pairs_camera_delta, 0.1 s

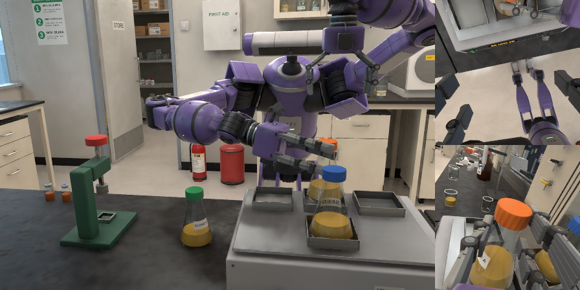R 248 25 853, 85 28 -45, -51 17 -84, 44. L 308 -128 935, 3 96 27, -98 -2 19, 128. Camera 1390, -3 -96 -27

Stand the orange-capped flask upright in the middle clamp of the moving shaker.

R: position x=+1 y=+8 z=+1 grip=-8 | L: position x=+0 y=+0 z=+0
